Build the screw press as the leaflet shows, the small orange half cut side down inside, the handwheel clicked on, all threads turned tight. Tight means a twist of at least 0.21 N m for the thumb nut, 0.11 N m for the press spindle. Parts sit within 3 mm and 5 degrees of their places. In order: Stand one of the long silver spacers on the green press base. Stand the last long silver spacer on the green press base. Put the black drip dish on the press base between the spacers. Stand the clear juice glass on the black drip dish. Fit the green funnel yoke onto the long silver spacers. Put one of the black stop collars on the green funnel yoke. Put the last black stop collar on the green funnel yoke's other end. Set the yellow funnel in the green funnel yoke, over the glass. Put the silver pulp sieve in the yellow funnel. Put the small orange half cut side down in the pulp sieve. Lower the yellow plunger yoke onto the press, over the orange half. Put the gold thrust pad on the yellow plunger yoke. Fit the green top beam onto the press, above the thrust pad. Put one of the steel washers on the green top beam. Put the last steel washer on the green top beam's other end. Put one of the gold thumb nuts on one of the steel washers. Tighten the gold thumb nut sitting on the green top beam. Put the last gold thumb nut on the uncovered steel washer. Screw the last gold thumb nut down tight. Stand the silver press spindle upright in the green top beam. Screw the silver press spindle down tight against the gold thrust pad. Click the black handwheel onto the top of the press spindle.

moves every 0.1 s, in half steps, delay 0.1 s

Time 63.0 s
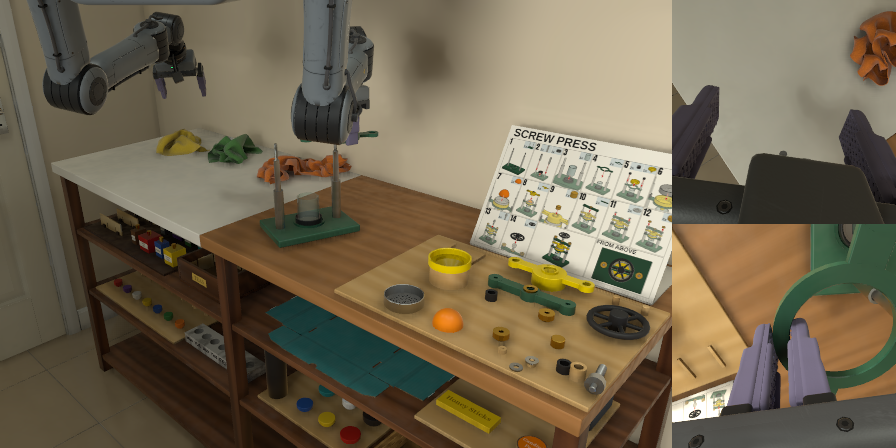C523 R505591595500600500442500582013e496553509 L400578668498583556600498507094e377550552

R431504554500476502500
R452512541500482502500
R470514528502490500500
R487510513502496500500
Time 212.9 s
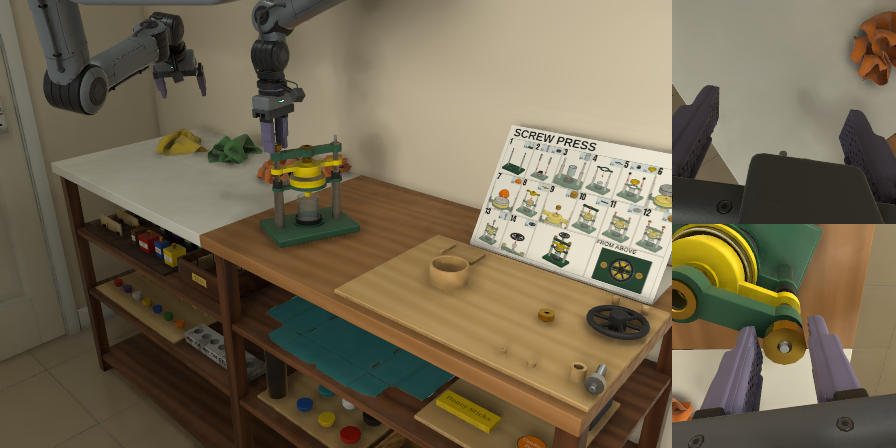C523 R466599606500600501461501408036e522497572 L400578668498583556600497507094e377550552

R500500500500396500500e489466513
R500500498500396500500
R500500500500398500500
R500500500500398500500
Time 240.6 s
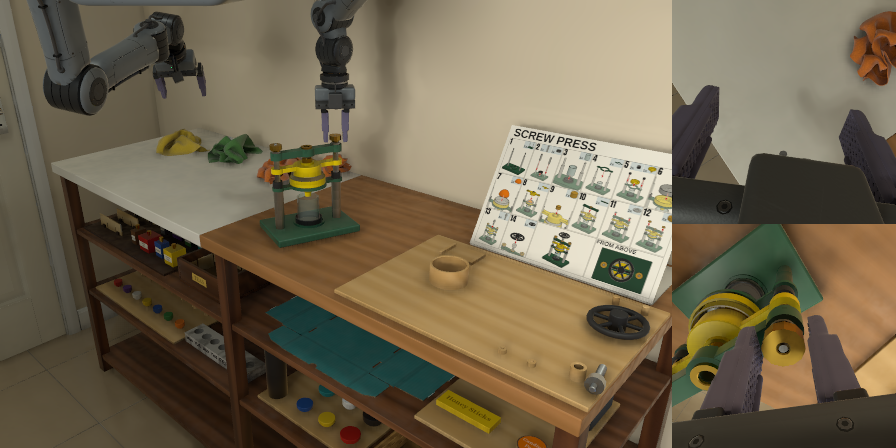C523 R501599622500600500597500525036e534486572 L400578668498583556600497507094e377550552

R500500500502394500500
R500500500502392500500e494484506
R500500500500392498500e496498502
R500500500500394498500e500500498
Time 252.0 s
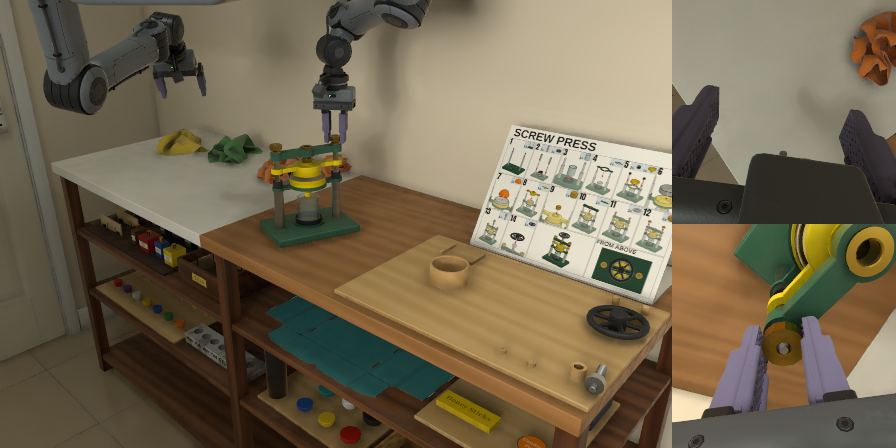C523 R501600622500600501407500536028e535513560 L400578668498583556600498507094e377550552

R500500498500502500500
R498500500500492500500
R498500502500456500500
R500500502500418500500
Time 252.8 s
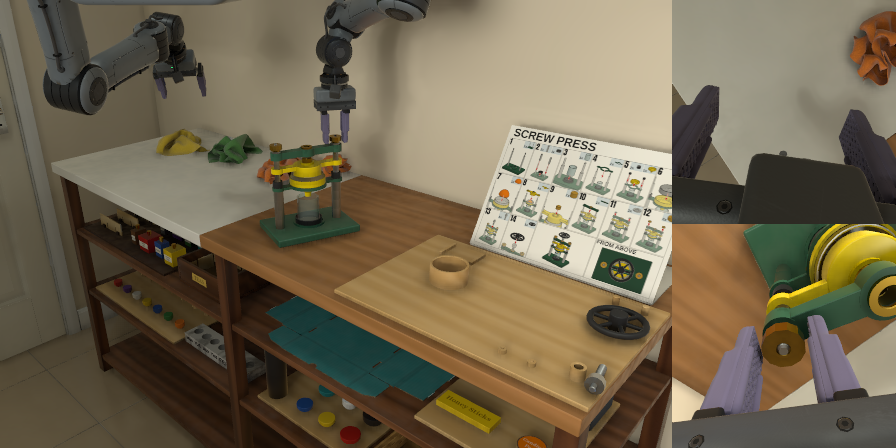C523 R501600622500600501408500461036e536508562 L400578668498583556600498507094e377550552

R500500500500398500500
R500500500500396500500e505472510
R500500500502396498500
R500500500502398498500
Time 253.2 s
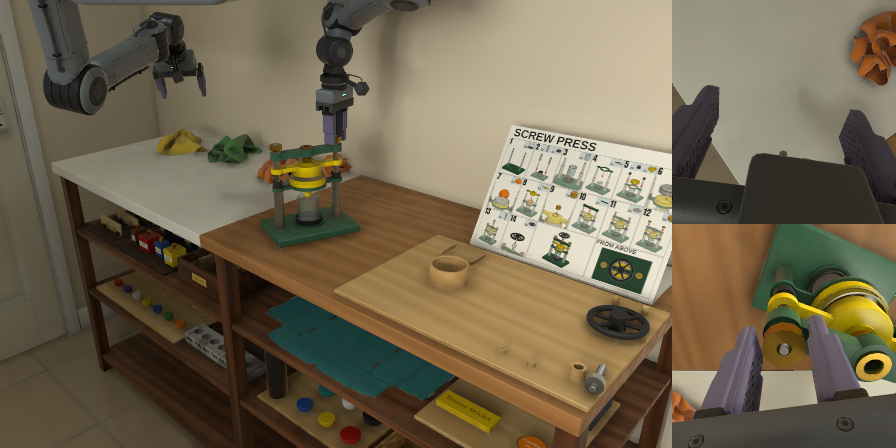C523 R501600622500600500463500407036e537503564 L400578668498583556600498507094e377550552

R500500500500398500500
R500498500500398500500
R500498500500398500500
R500500500500398500500
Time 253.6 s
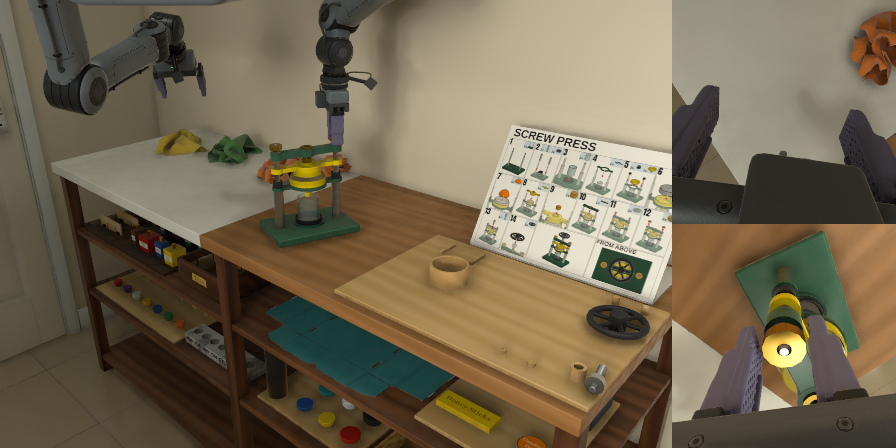C523 R501600622500600501539501408036e537499566 L400578668498583556600497507094e377550552

R498500500500398500500
R500500500500398498500e493470512
R500500500502398498500
R500500502502398500500
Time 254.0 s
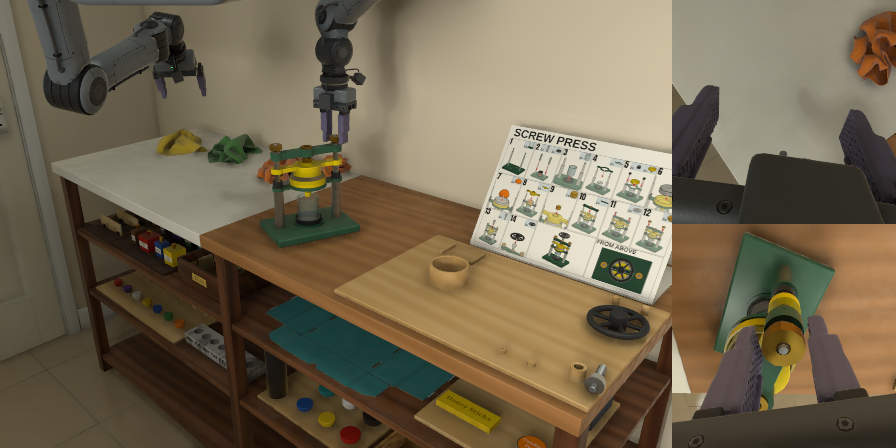C523 R501600622500600501593500462036e536493569 L400578668498583556600498507094e377550552

R500500500500398500500
R500498500500398500500
R500500500500398500500
R500500500500398500500
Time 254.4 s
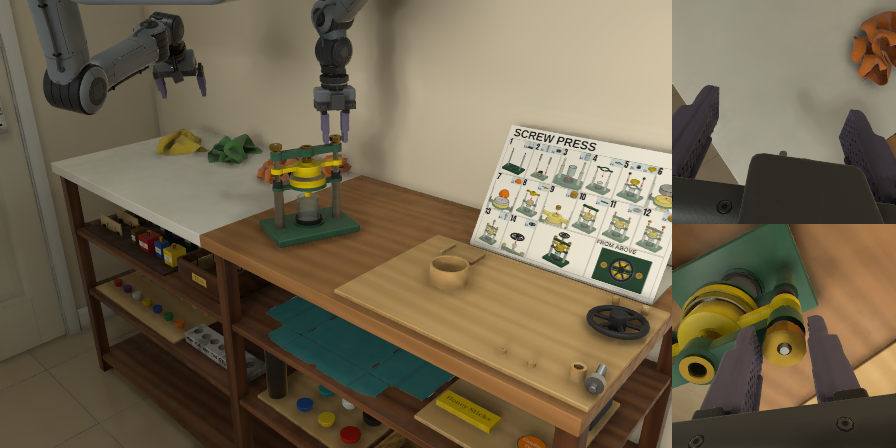C523 R501600622500600501592500539036e534487571 L400578668498583556600498507094e377550552

R498500500500398500500
R502500500500404500464
R502500500500440500500e496492504
R500498500500478500500
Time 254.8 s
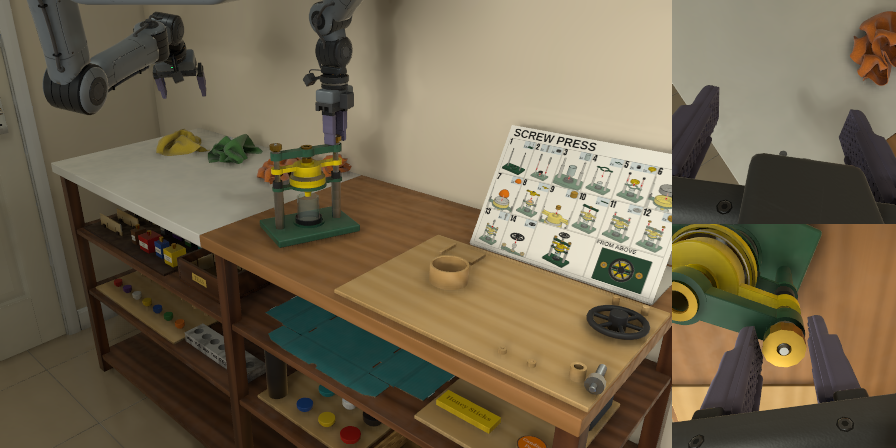C523 R501600622500600500543500590036e532483573 L400578668498583556600498507094e377550552

hold
hold
hold
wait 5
R498498500500544500500
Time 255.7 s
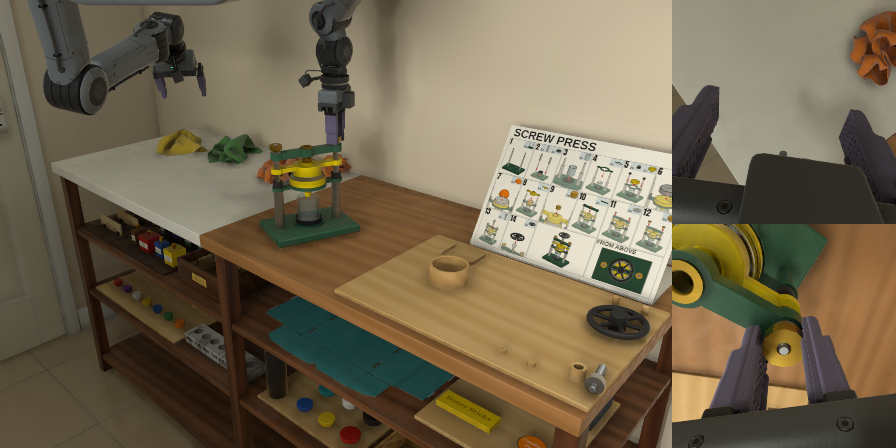C523 R501600622499600500540500592028e532483573 L400578668498583556600497507094e377550552

R498498500500588500500
R498498500500602500500
R500498500500602500500
R500498500500604500500
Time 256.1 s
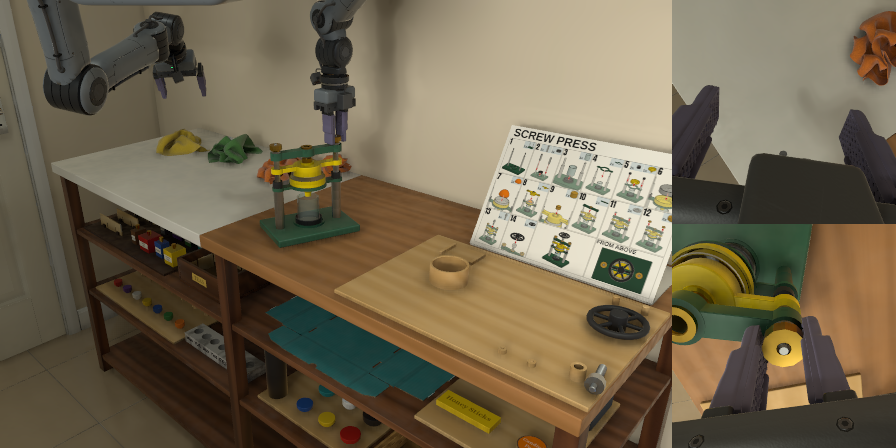C523 R501600622500600501585500552028e535489571 L400578668498583556600497507094e377550552

R500498500500604500500
R500498500500602502500
R500498500500602502500
R500498500500602502500
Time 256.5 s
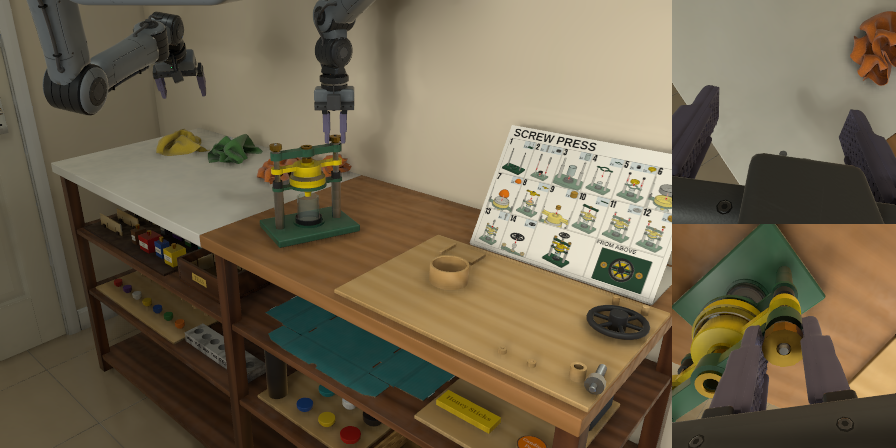C523 R501600622500600501597500477028e537495568 L400578668498583556600497507094e377550552

R500498500500604502500
R500498500500604502500
R500498500500602502500
R500498500500602502500e502516492
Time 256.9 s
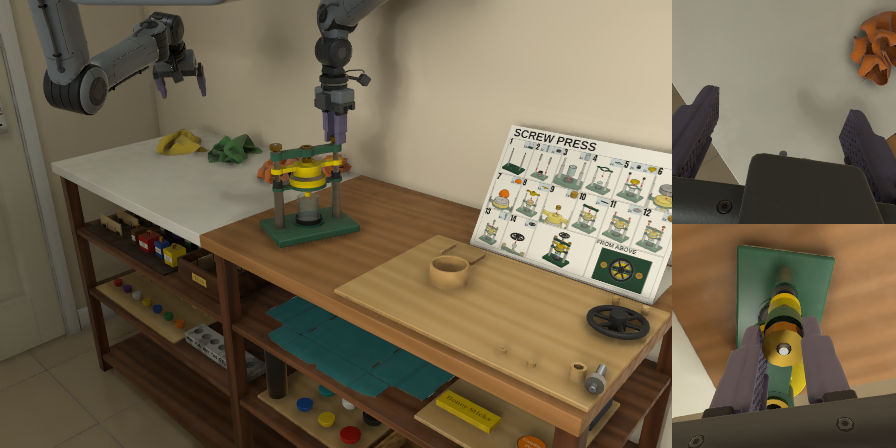C523 R501600622500600501552500415028e537501566 L400578668498583556600497507094e377550552

R500498500500602502500
R500498500500602502500
R500498500500604502500
R500498500500604502500
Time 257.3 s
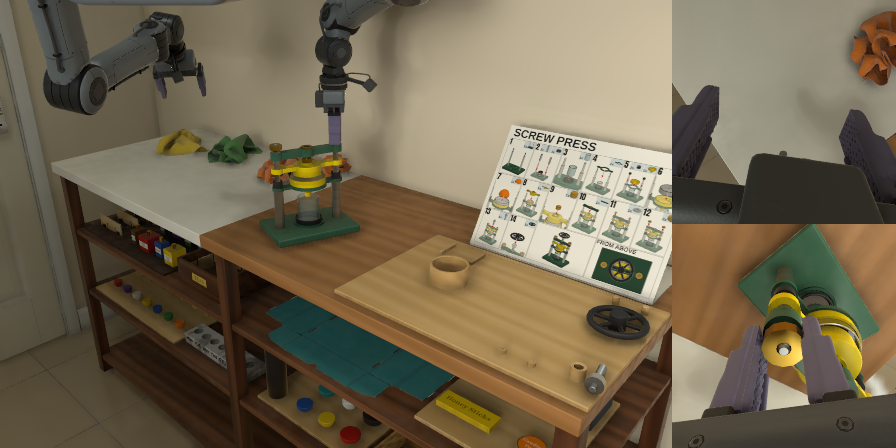C523 R501600622500600501477501403028e537505564 L400578668498583556600497507094e377550552

R500498500500602500500
R500498500500602500500
R500498500500602502500
R500498500500602502500
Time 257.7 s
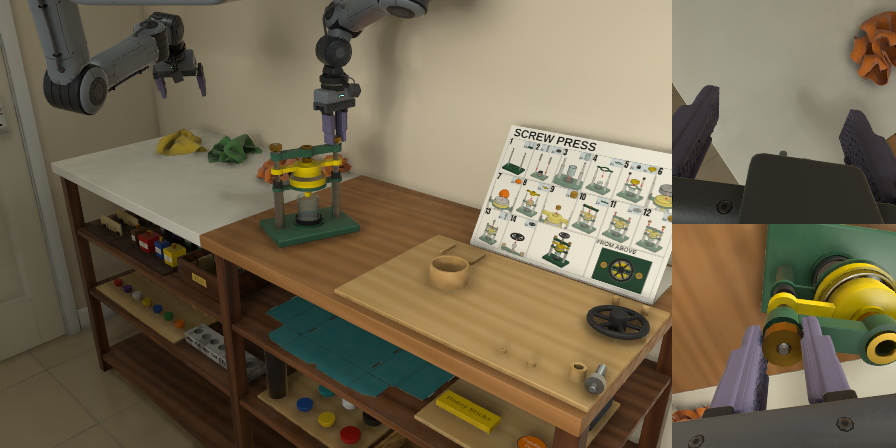C523 R501600622500600501415500447028e536510561 L400578668498583556600498507094e377550552

R500498498500596502500
R500498498500562502500
hold
R500498502500506500500
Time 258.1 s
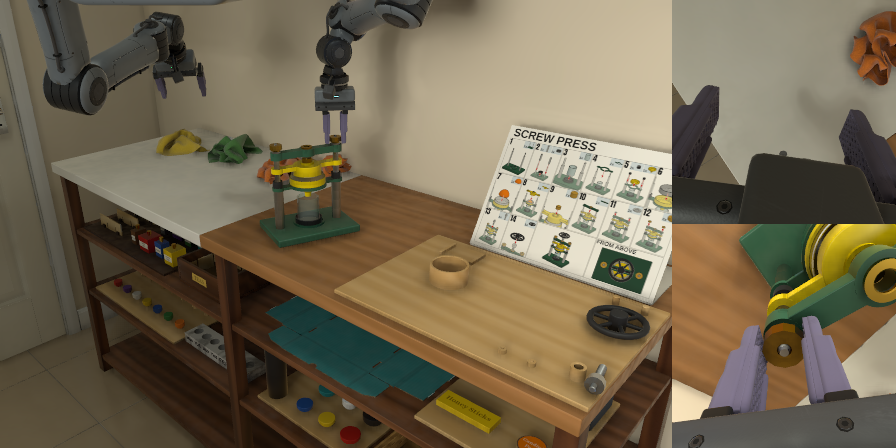C523 R501600622500600501400500499029e535513560 L400578668498583556600497507094e377550552

hold
R500500502500502500510
hold
hold
hold
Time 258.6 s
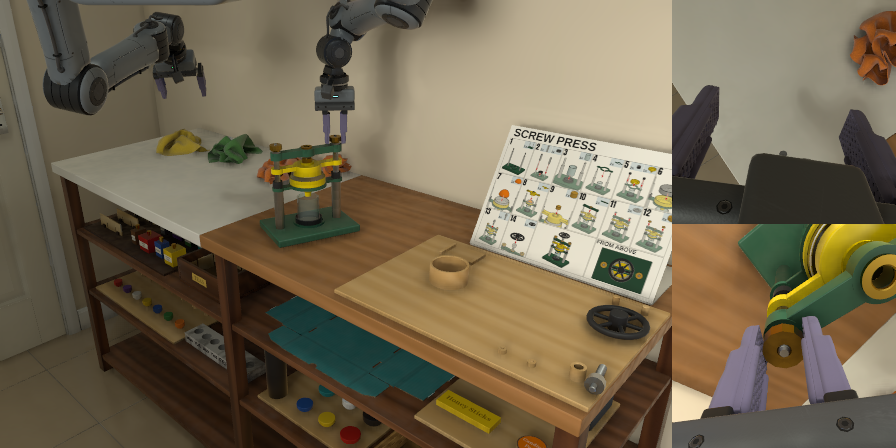C523 R501600622500600501400500500038e535513560 L400578668498583556600497507094e377550552

hold
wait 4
R500502500
hold
hold
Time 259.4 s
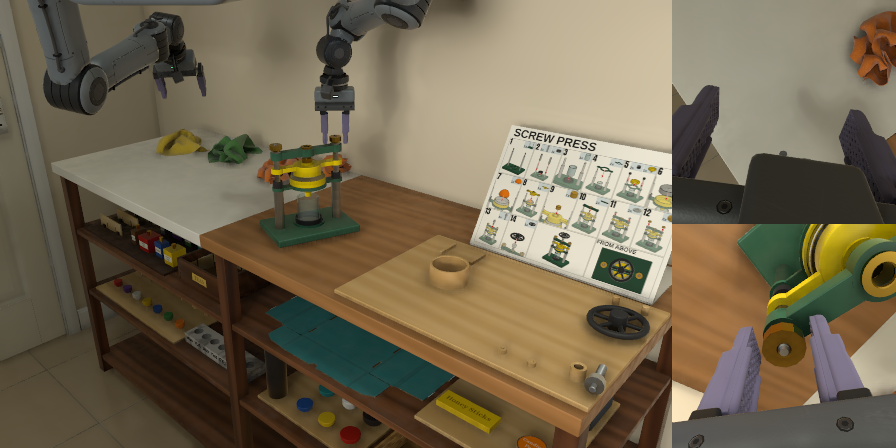C523 R501600622500600501400500501039e535513560 L400578668498583556600497507094e377550552

hold
R500480500e510480509
R502462496e522468509
R511464481500494500500e536472498
R518476457498486500500e553478483
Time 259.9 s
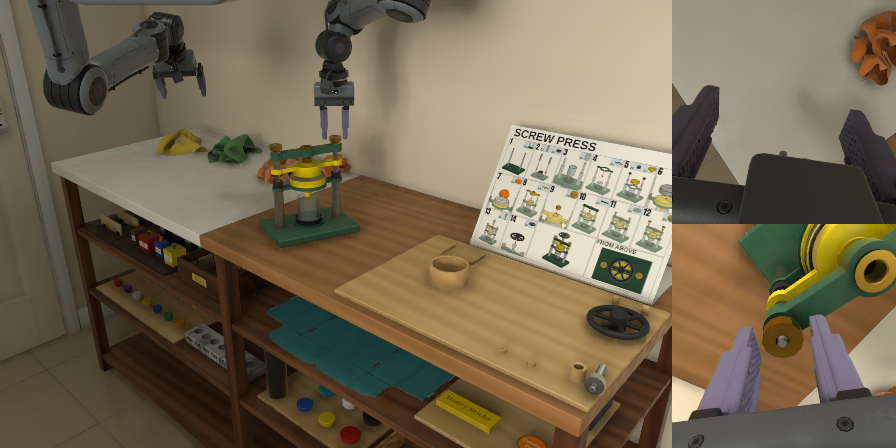C523 R501595622500600501400500500039e540508561 L400578668498583556600497507094e377550552

R530484434498478500500e572472470
R537490414500472500487e584462461
R542496402500470500500e587452455
R544502398498468500500e579450452
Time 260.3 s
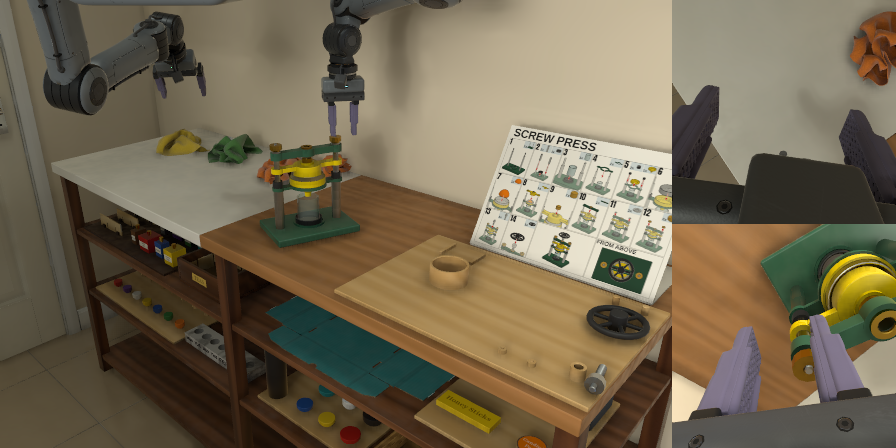C523 R508592606500600501402500482039e557500552 L400578668498583556600497507094e377550552

R544504400498466502500e569464444
R544504402498464502500e562480435
R544508400498462500500
R544510402498462500500
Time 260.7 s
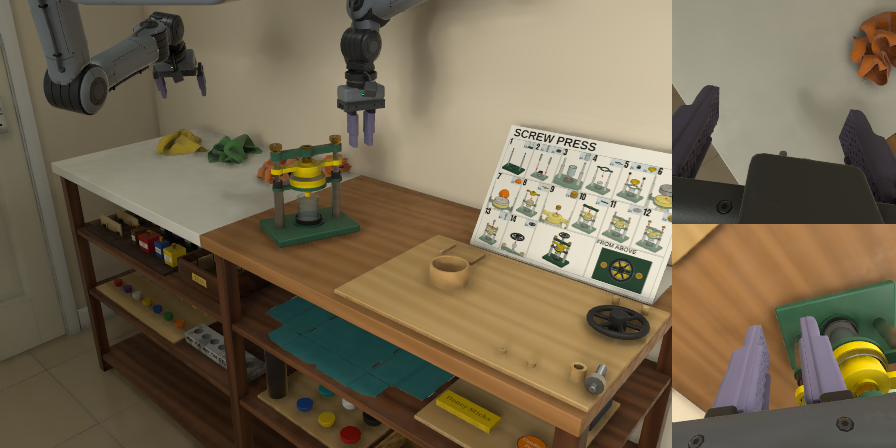C523 R518593583500600500410500457026e571495539 L400578668498583556600497507094e377550552

R541510406500464500500
R541510406500464500500
R541512408500464500500
R541514410498462500500
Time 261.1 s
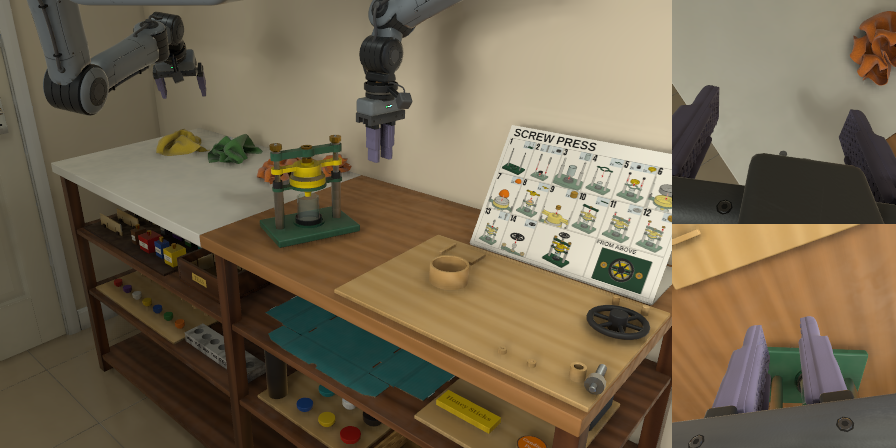C523 R527595562500600500426500433026e581492521 L400578668498583556600497507094e377550552

R541516412498462500500
R539518412500464500500
R539518414500464500500
R541520416500462500500
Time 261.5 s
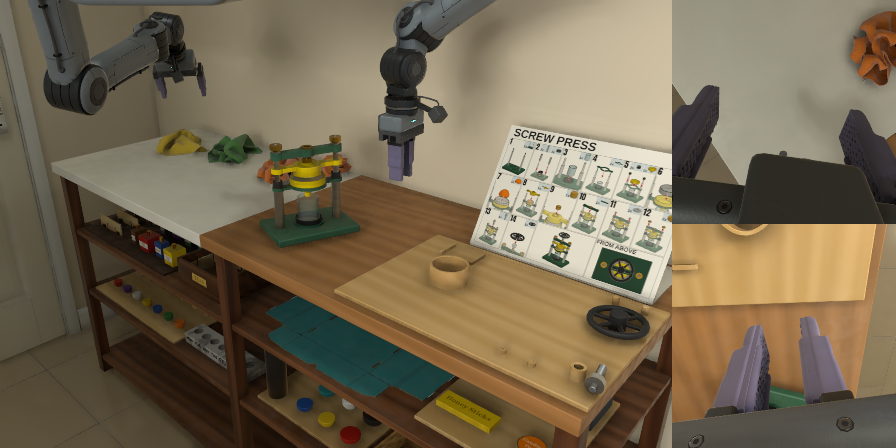C523 R536599543500600499447500415026e586488502 L400578668498583556600497507094e377550552

R541522416500462500500
R541524416500462500500
R541526418500462500500
R541528420500462498500
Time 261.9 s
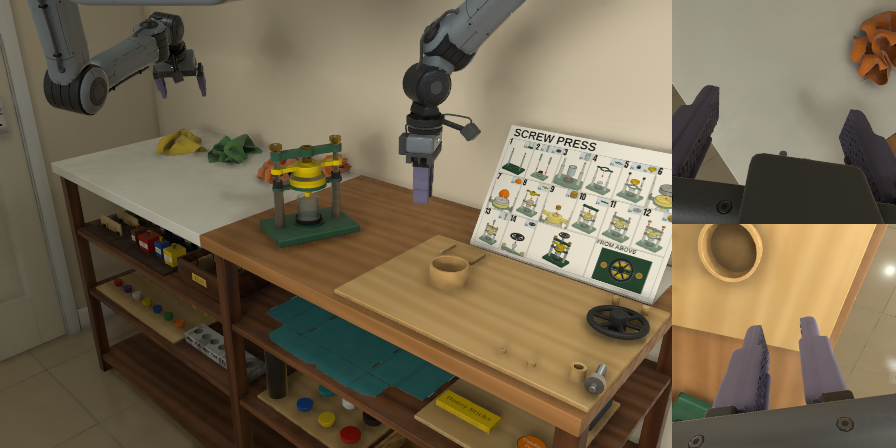C523 R545604524501600499474499403026e587482486 L400578668498583556600497507094e377550552

R541532420502462498500
R543534420502462500500
R545534418500464500500
R545534420500464500500
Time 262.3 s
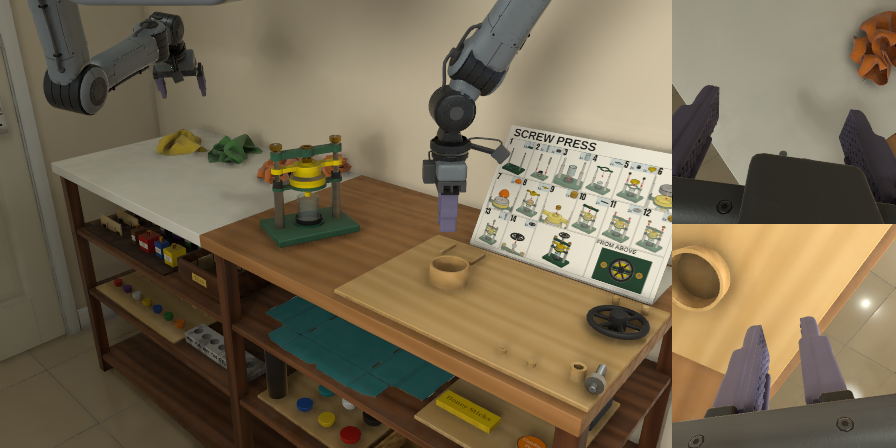C523 R555611507501600500502500400026e586478477 L400578668498583556600497507094e377550552

R545536422500462500500
R547536421500462500500
R549536421500462500500
R553538421500462500500
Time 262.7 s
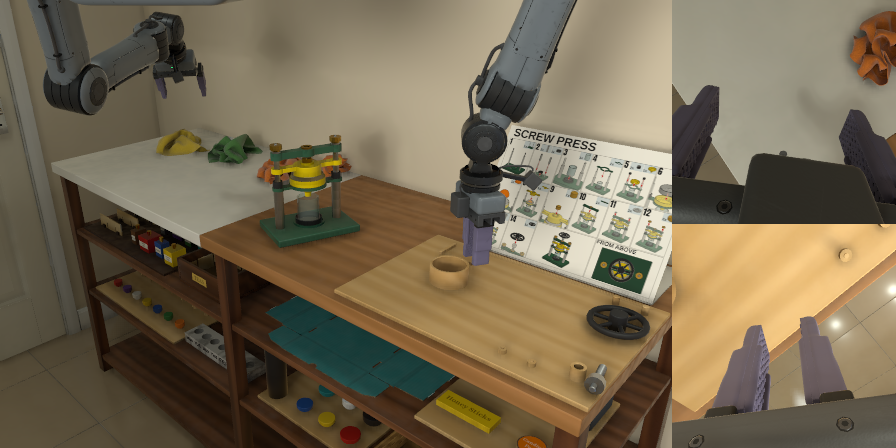C523 R565619489501600500530499405026e586478474 L400578668498583556600497507094e377550552

R555538419502462500500
R555536417502462498500
R557536417500464498500
R559536419500466500500e494540504
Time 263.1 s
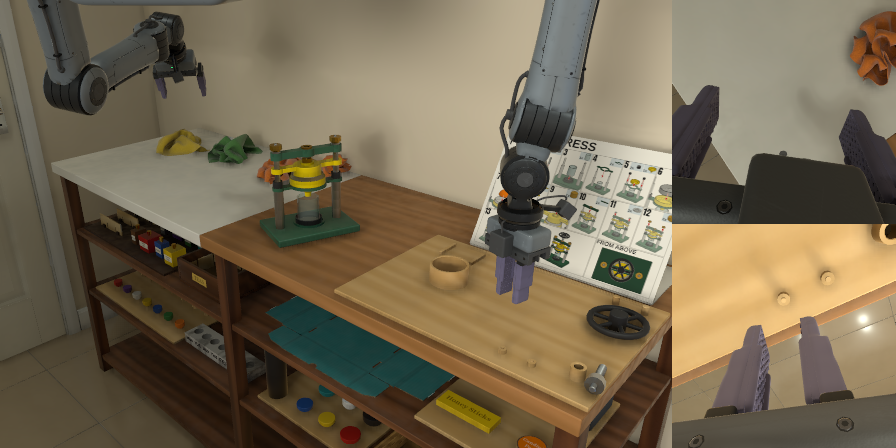C523 R577627471502600501556500417026e585484476 L400578668498583556600497507094e377550552

R561534417500466500500e490546497
R559532415500468500500e486554495
R556532425502470498500
R554530431500472498500
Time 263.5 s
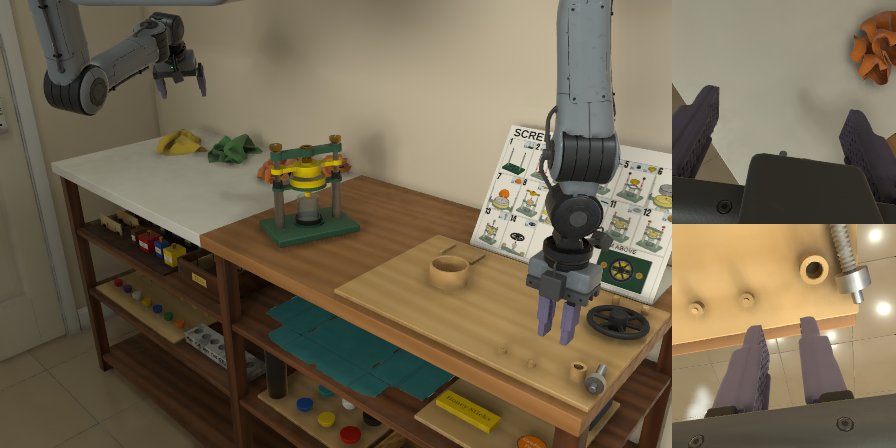C523 R590635453501600502575500434026e582496475 L400578668498583556600497507094e377550552

R541524446500480500500e477550485
R526516465500488500500e481534483
R513508483
hold
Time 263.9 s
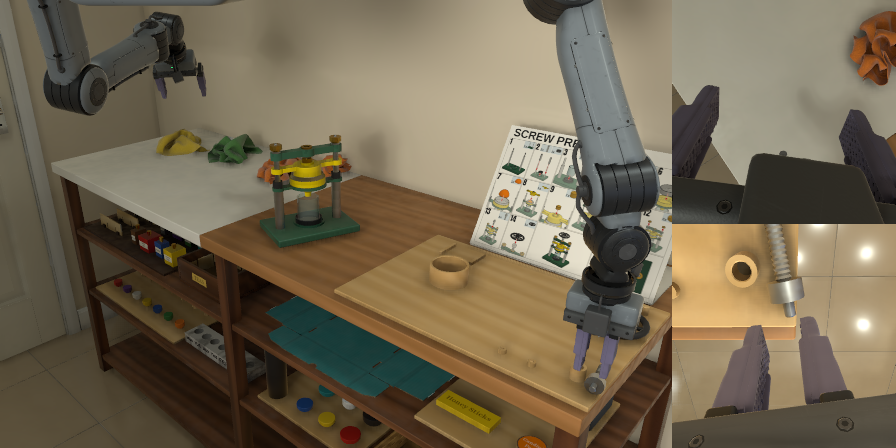C523 R598640443501600502584501445026e578504473 L400578668498583556600497507094e377550552

hold
hold
R500516498498500500500
R500530498
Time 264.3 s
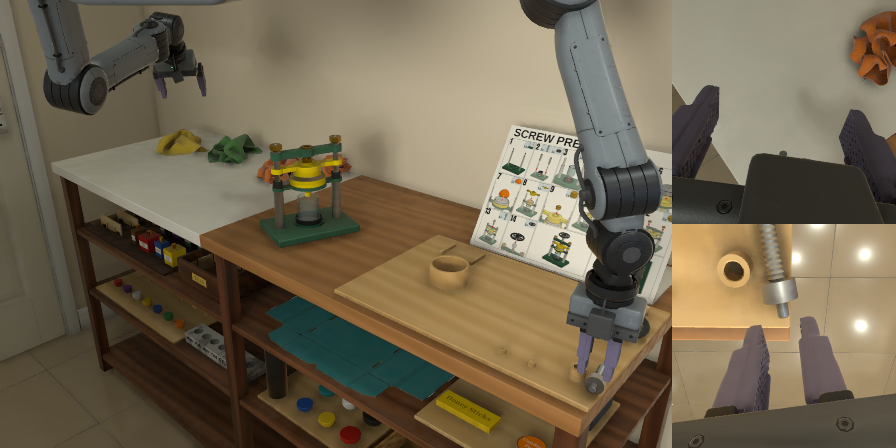C523 R598640443501600502584500445026e578505473 L400578668498583556600497507094e377550552

R498538498
R500536498498500500500
R500534500
R500530502
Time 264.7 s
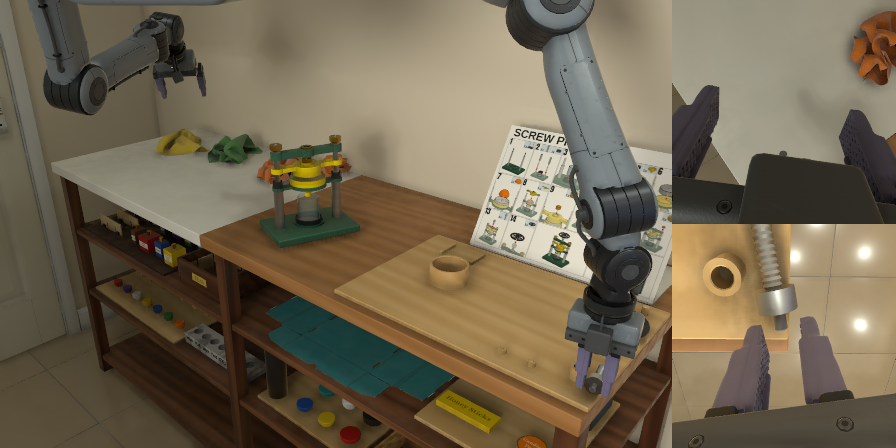C523 R598648442501600501584500445026e572514472 L400578668498583556600498507094e377550552

R500516500
R500504498
R502500500
R500500500500500500474
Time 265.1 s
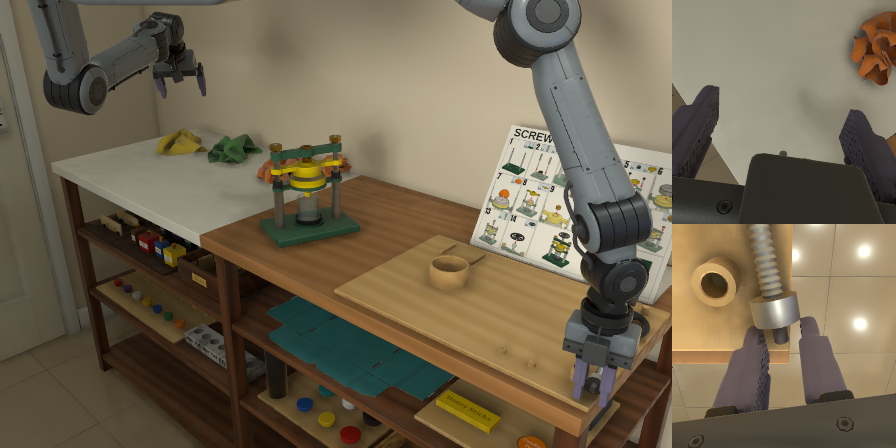C523 R598651442501600500584500445026e570517471 L400578668498583556600497507094e377550552

hold
hold
R500500500
hold
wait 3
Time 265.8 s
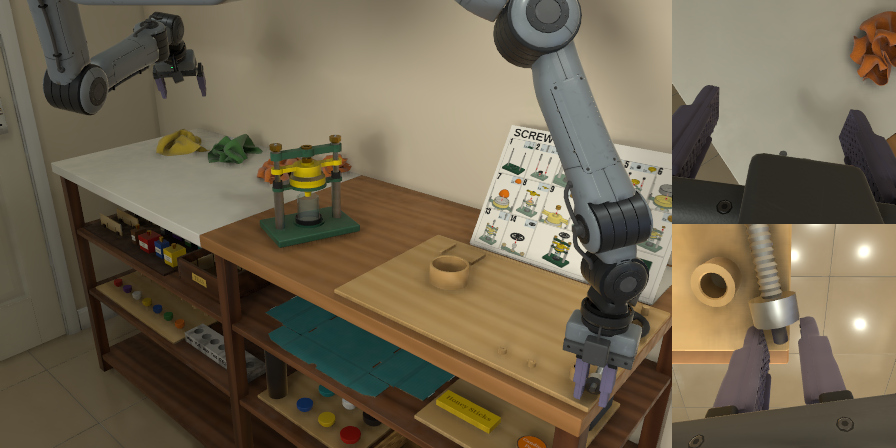C523 R598651442501600500584500445012e570517471 L400578668498583556600497507094e377550552

hold
hold
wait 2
R502488500
R500474502
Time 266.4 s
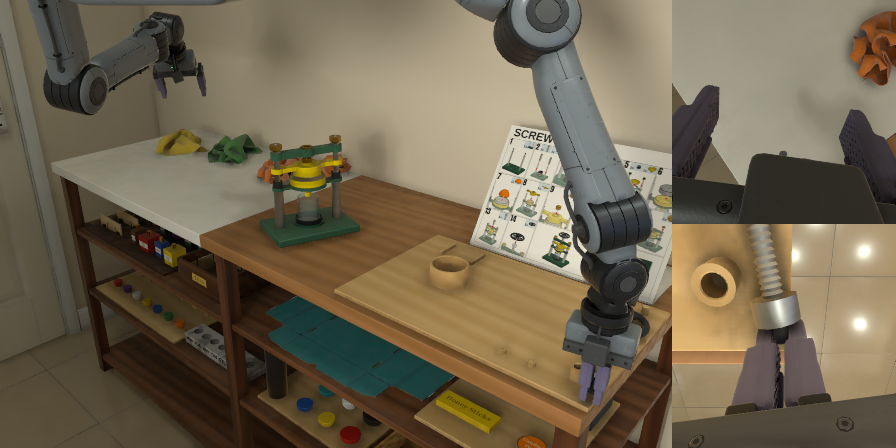C523 R598651442501600500584500445009e571516471 L400578668498583556600498507094e377550552

R493456514496504502500
R480442529492508506500
R463436550487510509500
R448440565485512513500
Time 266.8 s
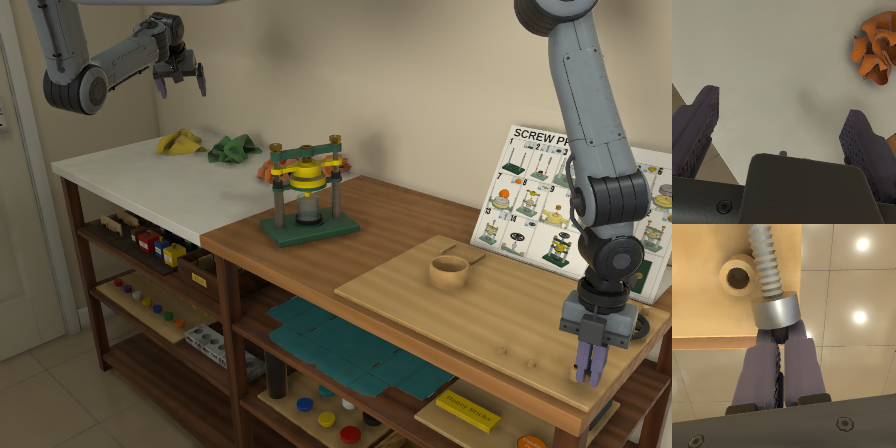C523 R595641447499600496581499442009e581499476 L400578668498583556600497507094e377550552

R439446579485514515500
R437452583485514515500
R437456583483514515500
R437458585483514515500
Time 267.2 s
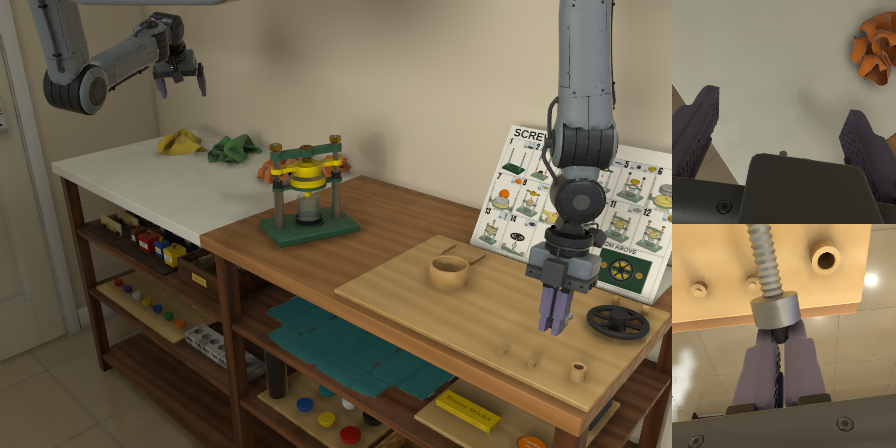C523 R582629463488598485575500434009e585484477 L400578668498583556600498507094e377550552

R437458587485516517500
R437458585483516517500
R437458585483516519500
R437460587485516519500
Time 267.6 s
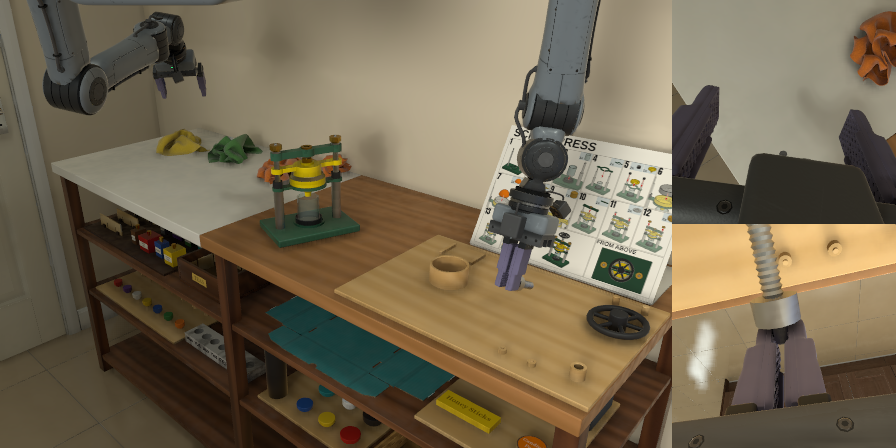C523 R568620482474593476567499426009e586483480 L400578668498583556600498507094e377550552

R437458585485518519500
R437456585485518521500
R439456587485516521500
R439454587487516521500e501518548
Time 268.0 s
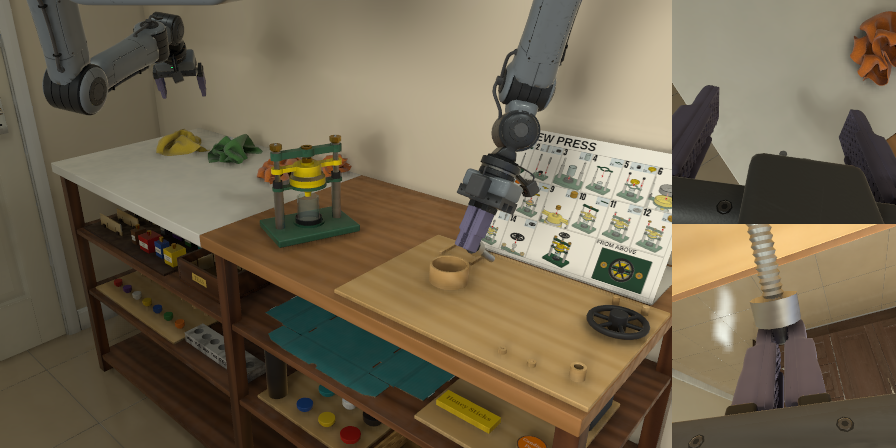C523 R554611501456585470557500418009e586486487 L400578668498583556600498507094e377550552

R437452587487518521500
R439452585489518521500
R439454585489518523500
R439452587489518523500
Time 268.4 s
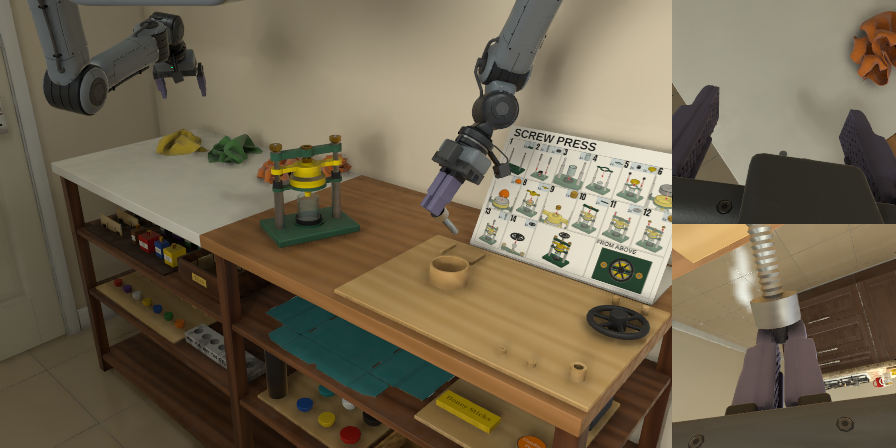C523 R541600520440573469545500411009e586490496 L400578668498583556600498507094e377550552

R439452589491516524500
R441452589491516524500
R441454589493516524500
R441456589493518524500
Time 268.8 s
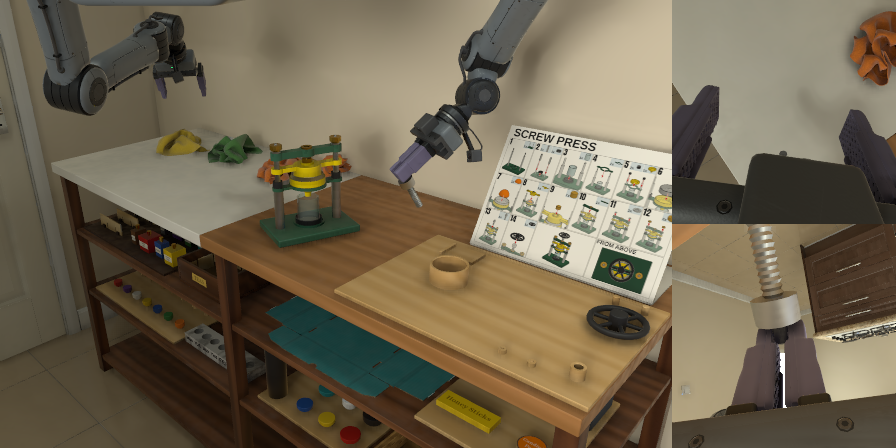C523 R527589539424559473534499406009e584494506 L400578668498583556600498507094e377550552

R439458591493518524500
R441460591495516522500
R441462593497516522500
R440466595497516522500
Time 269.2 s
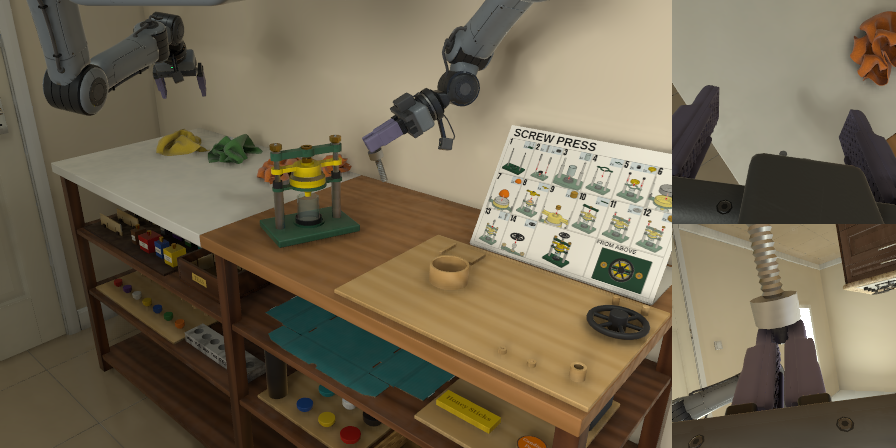C523 R514580559412544480522500402009e580500515 L400578668498583556600498507094e377550552

R440472595497516522500
R440476597497514522500
R440482597499514520500
R440486597499514518500
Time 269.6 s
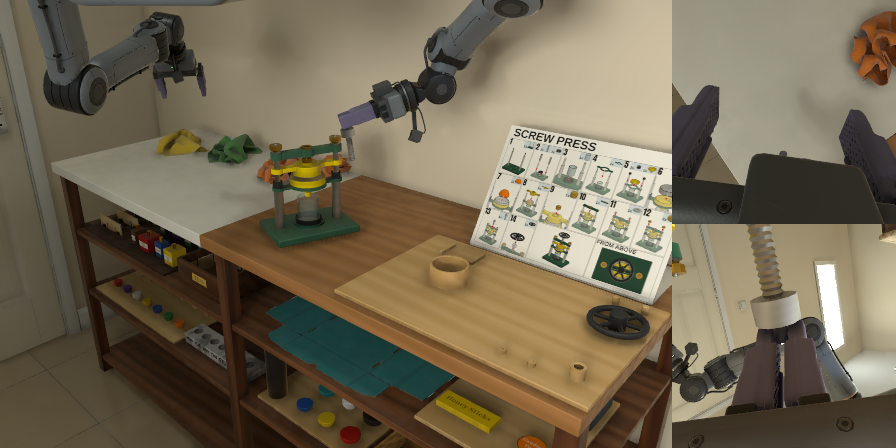C523 R500574580405528489511500401009e572508526 L400578668498583556600498507094e377550552

R442492597499514516500
R442496597499512514500
R445504591500508508500
R449508583
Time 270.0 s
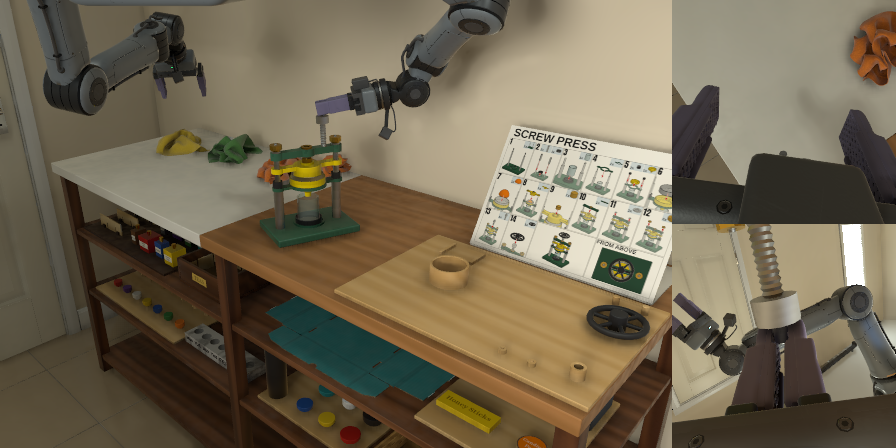C523 R487573601401516498502499400009e560515539 L400578668498583556600498507094e377550552

R462510564
R476510541500500500500
R489508519
hold
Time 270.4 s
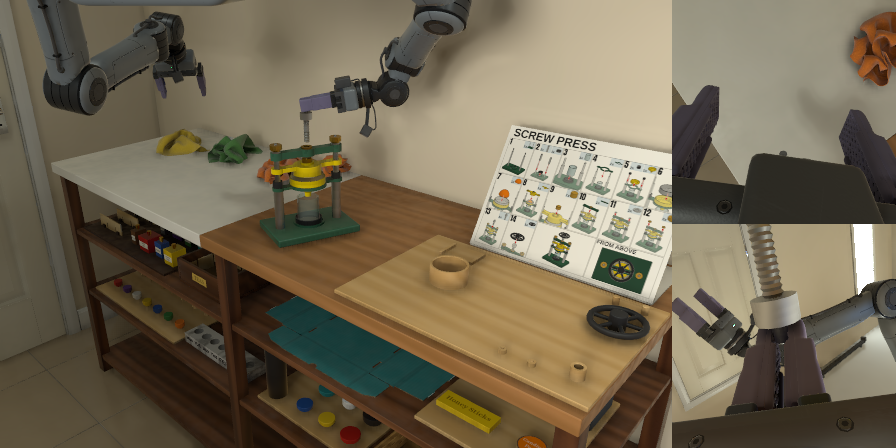C523 R480575613401516498502499400009e550515550 L400578668498583556600498507094e377550552

hold
hold
R502508500
R504518502500500498500
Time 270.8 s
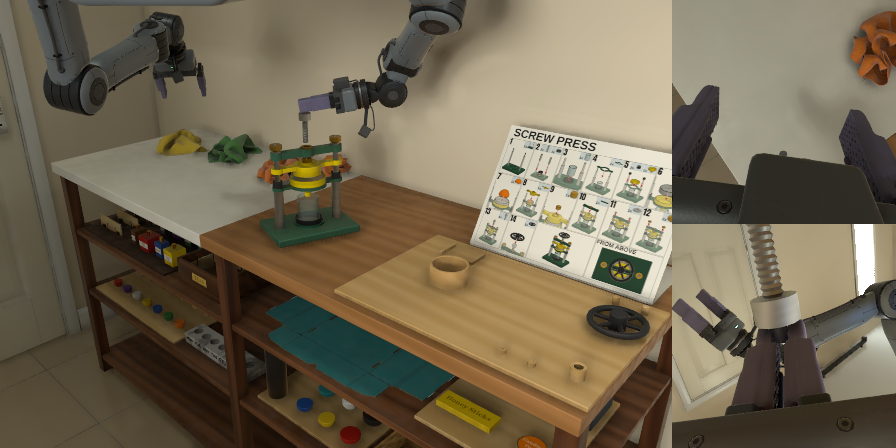C523 R480575614401516498501500400009e549515550 L400578668498583556600498507094e377550552

R502520502
R502516502
R500508500
hold
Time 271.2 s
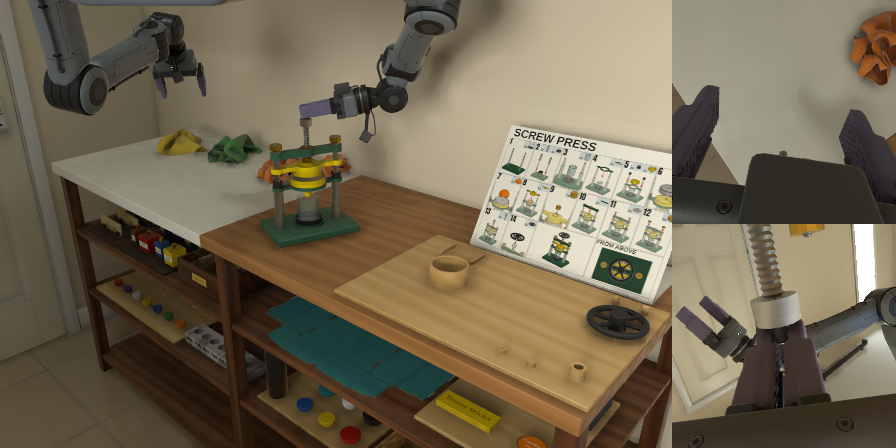C523 R480579614401516498502499400009e547515551 L400578668498583556600498507094e377550552

R500502500
hold
R500502500500500500531
hold
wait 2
